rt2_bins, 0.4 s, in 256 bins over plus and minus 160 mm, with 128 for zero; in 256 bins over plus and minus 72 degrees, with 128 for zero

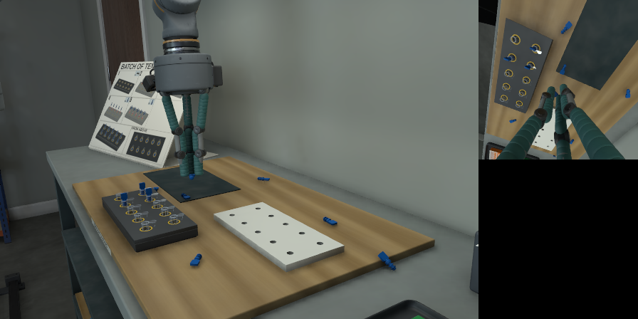R 495 -119 80, -3 -10 -99, 41 91 -10, 13. Base. Camera 223 -794 278, 47 85 -25, 87 -49 -4

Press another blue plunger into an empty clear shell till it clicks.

0 96 145 132 114 152 199 238 128 128 128
